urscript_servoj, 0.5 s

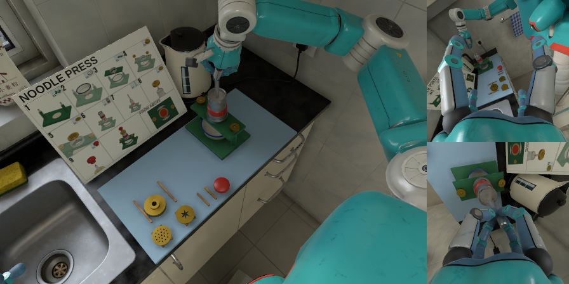R joints 61 70 -40 105 74 -98 101, 509 -372 275, 31 -10 -94, 48 -84 25, 7, tips 0 -8 122, 10 0 122, 0 12 122, -10 0 123. L joints 28 42 0 109 -51 85 -120, 365 188 341, -22 -97 -14, -93 16 34, 126, tips 0 73 123, 73 0 123, 0 -73 123, -73 0 123. Torso joints 493. Base. Camera 158 40 771, 37 -41 -83, -76 -65 -1
servoj([1.0673, 1.2205, -0.6932, 1.8247, 1.2879, -1.7084, 1.7634]) # right
rq_move(241) # right
set_thumb([0.000, -0.008, 0.122]) # right
set_index([0.010, 0.000, 0.122]) # right
set_middle([0.000, 0.012, 0.122]) # right
set_ring([-0.010, 0.000, 0.123]) # right
servoj([0.4901, 0.7322, -0.0015, 1.9086, -0.8952, 1.4778, -2.0897]) # left
rq_move(0) # left
set_thumb([0.000, 0.073, 0.123]) # left
set_index([0.073, 0.000, 0.123]) # left
set_middle([0.000, -0.073, 0.123]) # left
set_ring([-0.073, 0.000, 0.123]) # left
set_torso([0.493])
set_base([0.000, 0.000, 0.0000])

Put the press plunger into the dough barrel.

servoj([0.9717, 1.2107, -0.7433, 1.8505, 1.2153, -1.5945, 1.7830]) # right
rq_move(255) # right
set_thumb([0.000, 0.004, 0.115]) # right
set_index([-0.008, 0.001, 0.111]) # right
set_middle([0.000, -0.006, 0.111]) # right
set_ring([0.008, 0.001, 0.112]) # right
servoj([0.4859, 0.7307, -0.0021, 1.9072, -0.8966, 1.4794, -2.0947]) # left
set_torso([0.495])
set_base([0.000, 0.000, -0.0001])
